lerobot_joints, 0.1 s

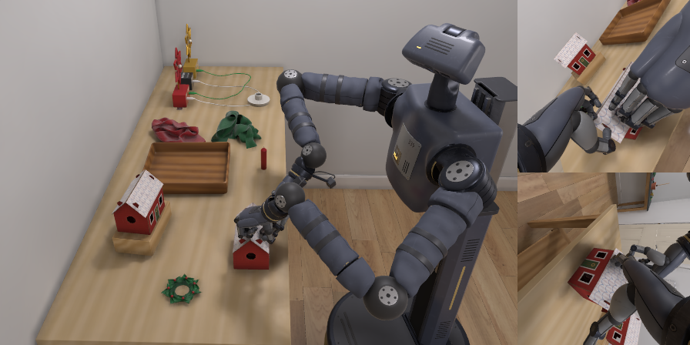R joints 92 29 -108 123 33 -63 21, 495 -25 95, 62 -29 -73, 25 95 -16, 96, tips 15 -36 106, 21 129 107, 3 129 108, -13 130 105, -31 124 85. L joints 54 33 -50 107 52 -78 19, 551 81 111, 1 -1 -100, -79 61 -1, 28, tips 16 -18 106, 16 -79 108, 6 -43 74, -10 -40 66, -21 -39 60. Torso joints 644. Base. Camera 678 1046 1022, -12 -81 -58, -99 15 -1
{"right_j1.pos": 91.6, "right_j2.pos": 29.1, "right_j3.pos": -107.7, "right_j4.pos": 123.4, "right_j5.pos": 32.6, "right_j6.pos": -63.2, "right_j7.pos": 20.6, "right_grip.pos": 100, "right_thumb_x.pos": 15.5, "right_thumb_y.pos": -35.8, "right_thumb_z.pos": 106.4, "right_index_x.pos": 21.2, "right_index_y.pos": 129.3, "right_index_z.pos": 107.3, "right_middle_x.pos": 3.2, "right_middle_y.pos": 129.1, "right_middle_z.pos": 107.8, "right_ring_x.pos": -12.9, "right_ring_y.pos": 130.2, "right_ring_z.pos": 104.7, "right_little_x.pos": -30.8, "right_little_y.pos": 123.9, "right_little_z.pos": 84.8, "left_j1.pos": 53.9, "left_j2.pos": 32.9, "left_j3.pos": -50.2, "left_j4.pos": 106.8, "left_j5.pos": 52.1, "left_j6.pos": -78.1, "left_j7.pos": 18.7, "left_grip.pos": 30, "left_thumb_x.pos": 16.4, "left_thumb_y.pos": -17.6, "left_thumb_z.pos": 106.4, "left_index_x.pos": 15.7, "left_index_y.pos": -78.8, "left_index_z.pos": 108.0, "left_middle_x.pos": 6.1, "left_middle_y.pos": -43.3, "left_middle_z.pos": 74.1, "left_ring_x.pos": -9.7, "left_ring_y.pos": -40.0, "left_ring_z.pos": 65.8, "left_little_x.pos": -21.5, "left_little_y.pos": -39.1, "left_little_z.pos": 60.1, "t1.pos": 643.9, "forward.pos": 0.0, "left.pos": 0.0, "turn_left.pos": 0.0}

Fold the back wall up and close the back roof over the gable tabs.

{"right_j1.pos": 91.8, "right_j2.pos": 28.7, "right_j3.pos": -107.7, "right_j4.pos": 122.9, "right_j5.pos": 33.5, "right_j6.pos": -63.6, "right_j7.pos": 20.3, "right_grip.pos": 100, "right_thumb_x.pos": 15.5, "right_thumb_y.pos": -35.9, "right_thumb_z.pos": 106.3, "right_index_x.pos": 21.1, "right_index_y.pos": 129.1, "right_index_z.pos": 107.3, "right_middle_x.pos": 4.1, "right_middle_y.pos": 129.6, "right_middle_z.pos": 108.9, "right_ring_x.pos": -12.8, "right_ring_y.pos": 130.3, "right_ring_z.pos": 104.6, "right_little_x.pos": -31.2, "right_little_y.pos": 124.4, "right_little_z.pos": 83.9, "left_j1.pos": 54.3, "left_j2.pos": 32.6, "left_j3.pos": -50.3, "left_j4.pos": 105.9, "left_j5.pos": 52.9, "left_j6.pos": -78.4, "left_j7.pos": 17.8, "left_grip.pos": 28, "left_thumb_x.pos": 16.5, "left_thumb_y.pos": -17.5, "left_thumb_z.pos": 106.4, "left_index_x.pos": 15.8, "left_index_y.pos": -76.2, "left_index_z.pos": 107.0, "left_middle_x.pos": 6.1, "left_middle_y.pos": -43.2, "left_middle_z.pos": 74.1, "left_ring_x.pos": -9.8, "left_ring_y.pos": -40.0, "left_ring_z.pos": 66.0, "left_little_x.pos": -21.3, "left_little_y.pos": -39.1, "left_little_z.pos": 59.6, "t1.pos": 643.5, "forward.pos": 0.0, "left.pos": 0.0, "turn_left.pos": 0.0}
